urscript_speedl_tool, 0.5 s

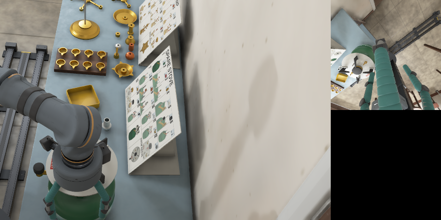R -67 952 502, 0 100 0, 10 0 -99, 112. Camera 1391, 11 76 65, 99 -15 0

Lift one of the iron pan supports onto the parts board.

speedl(in_tool([0.056, -0.211, 0.039, -0.01, 0.00, -1.36]), a=5)
rq_move(165)
